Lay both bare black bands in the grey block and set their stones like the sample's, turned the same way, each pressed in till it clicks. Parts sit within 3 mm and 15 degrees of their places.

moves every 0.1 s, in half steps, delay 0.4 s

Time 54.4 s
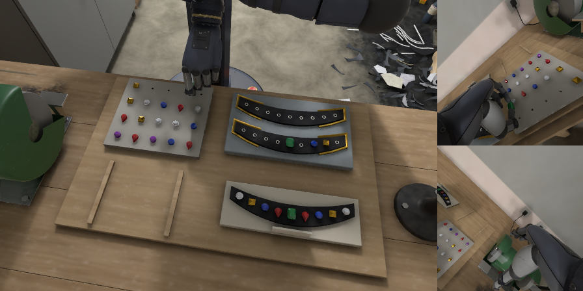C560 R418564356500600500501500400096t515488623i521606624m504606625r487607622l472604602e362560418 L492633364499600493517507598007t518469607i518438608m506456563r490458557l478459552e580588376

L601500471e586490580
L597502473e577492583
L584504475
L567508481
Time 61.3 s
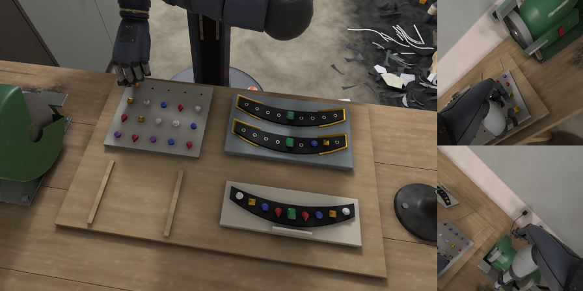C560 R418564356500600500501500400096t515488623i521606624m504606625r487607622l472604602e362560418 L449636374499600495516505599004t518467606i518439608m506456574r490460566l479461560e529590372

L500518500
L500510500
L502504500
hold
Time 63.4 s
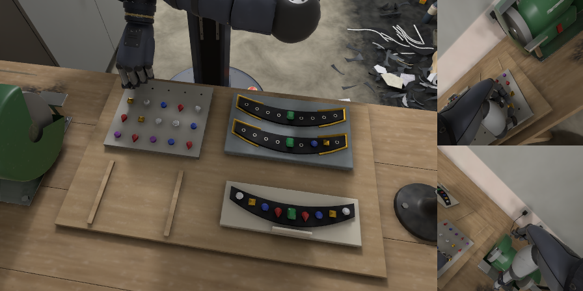C560 R418564356500600500501500400096t515488623i521606624m504606625r487607622l472604602e362560418 L453635372499600496519504598001t518465606i518443608m506456567r490460560l479460554e537589370

L589500456500496498500e597492515
L589500454t500493497m500499499r499499499l500499499e600488522
L589500454500498500500
L589500456500496500500
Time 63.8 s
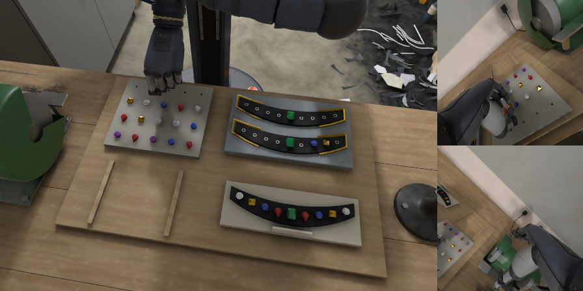C560 R418564356500600500501500400096t515488623i521606624m504606625r487607622l472604602e362560418 L473633362499600496518504598001t518466606i519443608m506456564r490460557l479459552e559588370

L589500456r500498499
L587502455500498500500e583494544
L585502457500498500500e571492544
L574506462e553494538
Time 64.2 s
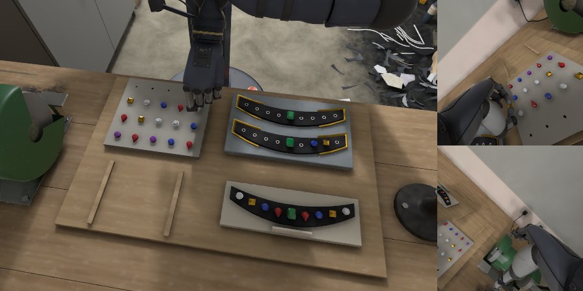C560 R418564356500600500501500400096t515488623i521606624m504606625r487607622l472604602e362560417 L492633352499600497516504599001t517465606i519443608m506455563r490459556l478458551e581587377

L557510469500498500500e538500529
L535510483500498500500e522508519
L515510492500498500500e511508510
L506508497e502502502
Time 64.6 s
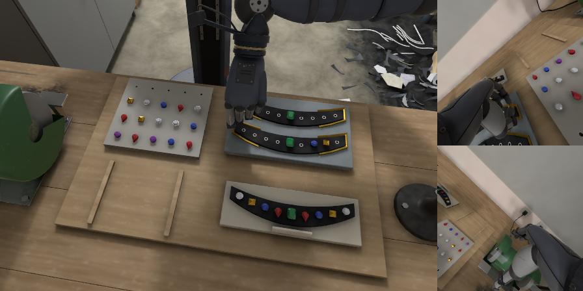C560 R418564356500600500501500400096t515488623i521606624m504606625r487607622l472604602e362560418 L512634342499600497514503599001t517465607i519443608m506455562r490457556l478458551e597586386

L502504498
hold
hold
hold
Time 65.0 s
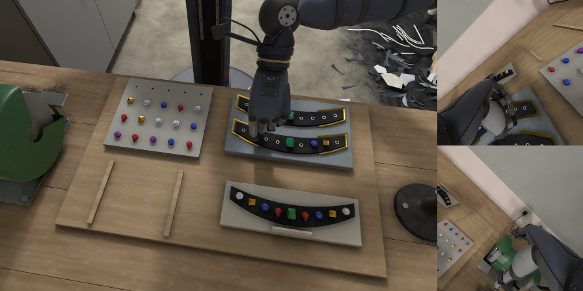C560 R418564356500600500501500400096t515488623i521606624m504606625r487607622l472604602e362560418 L518636339499600497513503599001t517465607i519443608m506455562r490457555l478458551e600587389

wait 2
L500508500
L502518500
L502518500
L502514498
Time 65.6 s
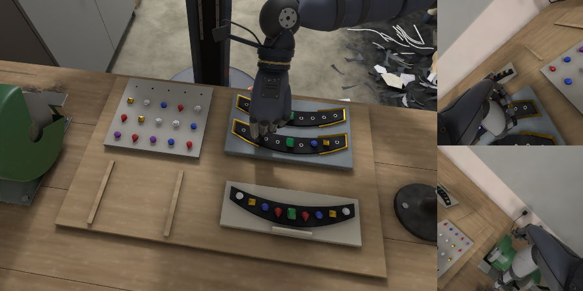C560 R418564356500600500501500400096t515488623i521606624m504606625r487607622l472604602e362560418 L518636338499600497513503599001t517465607i519443608m506455562r490457555l478458551e600587389

L500512500
L500510500
hold
L500502500
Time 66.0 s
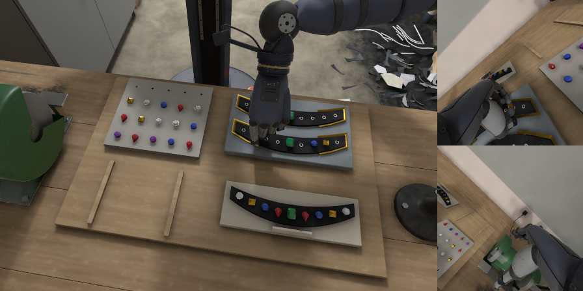C560 R418564356500600500501500400096t515488623i521606624m504606625r487607622l472604602e362560418 L519640338499600497513503599001t517465607i519443608m506455562r490457555l478458551e600589389

hold
hold
L500510500t502489495i502510495m500500501r500500501l501501501
L500518500t503484491i503515491
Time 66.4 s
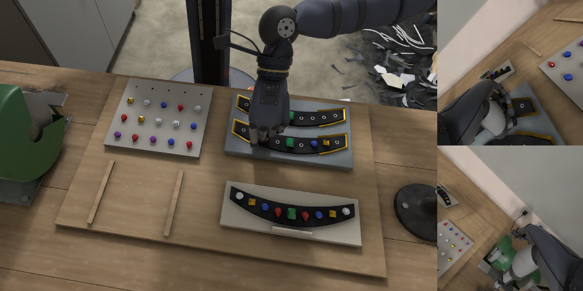C560 R418564356500600500501500400096t515488623i521606624m504606625r487607622l472604602e362560418 L519641338499600497513503599001t517465606i519443608m506455562r490457555l478458551e600589389

L500522502t503483490i503516490
L500528502
Lt503483491r500500499l500500499
Lt502482491m500500499
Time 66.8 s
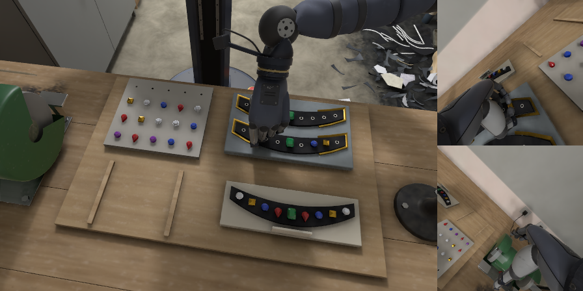C560 R418564356500600500501500400096t515488623i521606624m504606625r487607622l472604602e362560418 L519641338499600496513504599001t517465606i519443608m506455563r490457556l478458551e600590389

hold
hold
L500512500
L500502500t502487494i502512494
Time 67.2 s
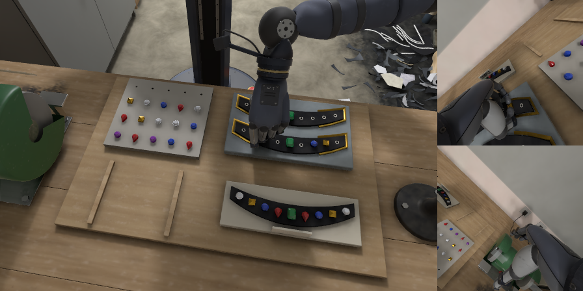C560 R418563356500600500501500400096t515488623i521606624m504606625r487607622l472604602e362560418 L519642338499600495512505599001t517466605i519442607m506455563r490457556l478459551e600590389

L500502500t501495498i501505498
Lt500501499i500499499
L500502502t500503501i500498500
Lt500503500i500497500
L500500500t500502500
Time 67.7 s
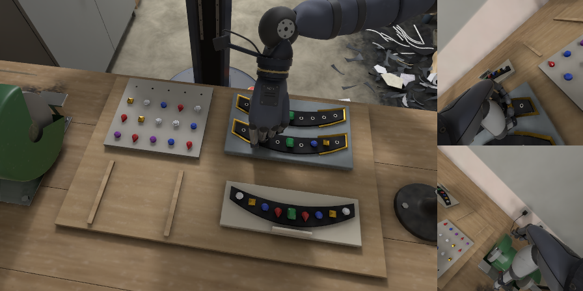C560 R418564356500600500501500400096t515488623i521606624m504606625r487607622l472604602e362560418 L519642338499600497513503599001t517466606i518443608m506455562r490457556l478459551e600590389

Lt500500499i500497500m500500501r500500501l500500501
Li499498500m500501506r500500503l500501503
L500498500t500500501i499498500r500501503
L500490500m500500506r500502506l501502505
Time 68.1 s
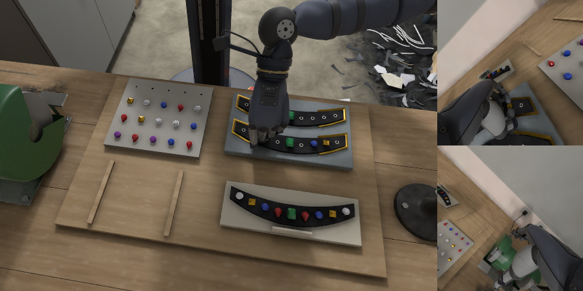C560 R418564356500600500501500400096t515488623i521606624m504606625r487607622l472604602e362560418 L519642338499600497513503599005t517468606i519440607m506455562r490457556l478459551e600590389

L498480502m500500506r500501504l500501504
L485468510m500500505r500500504l500500503
L465460521500502500500m500500504r500501504l500500503
L441468534t501497499i501502499m500500501r500501503l501500502e456480466
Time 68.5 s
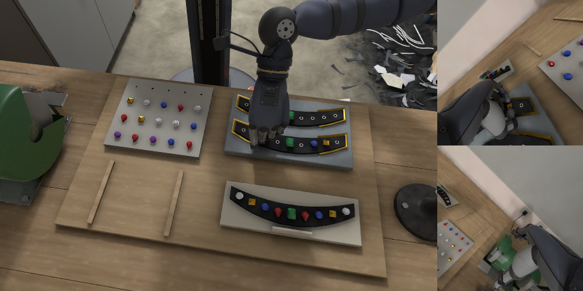C560 R418564356500600500501500400096t515488623i521606624m504606625r487607622l472604602e362560418 L519641338499600497513503599006t517468606i518438607m506456569r490459560l478460554e600590389

L419484544498502500500t501500500i500500501m500500501l501500502
L411496548498504500500t500498499i500502500m499500500l501500500
L412500551t500501500i500500501r500500501l500500501
L425506544500502500500
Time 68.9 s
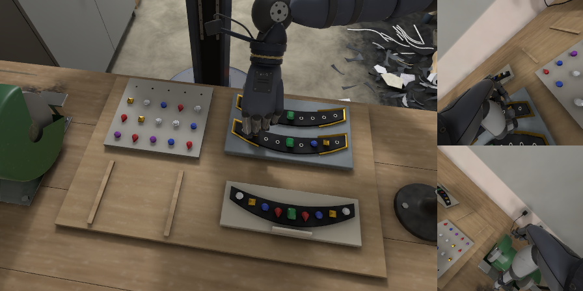C560 R418564356500600500501500400096t515488623i521606624m504606625r487607622l472604602e362560418 L511634343499600497513503599006t517468606i518438607m507456574r490460565l478461559e595586385

L443512535e441506476
L465516521
L485516510m501500500
L495510503500502500500
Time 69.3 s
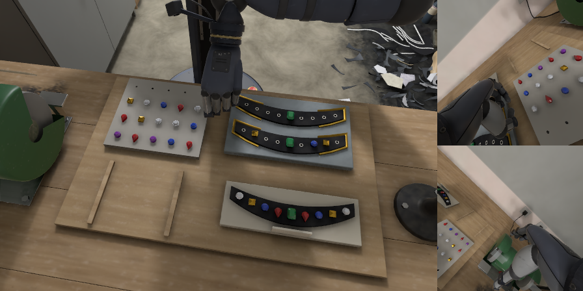C560 R418564356500600500501500400096t515488623i521606624m504606625r487607622l472604602e362560418 L492634353499600496515504599005t518468606i518438608m506456574r490460566l479461560e578588376

L498504500
hold
L500500500
hold
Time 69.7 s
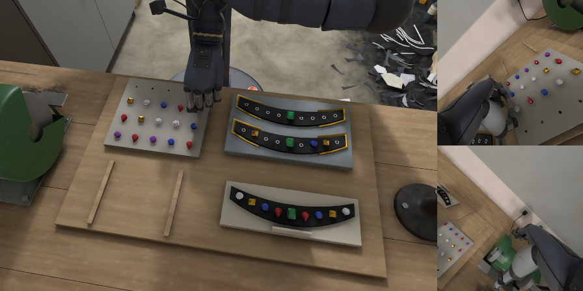C560 R418564356500600500501500400096t515488623i521606624m504606625r487607622l472604602e362560418 L487637356499600496516504599005t518468606i518438608m506456574r490460566l479461560e573589374

hold
L502512502
L502524502500498500500
L502528500
L500524500
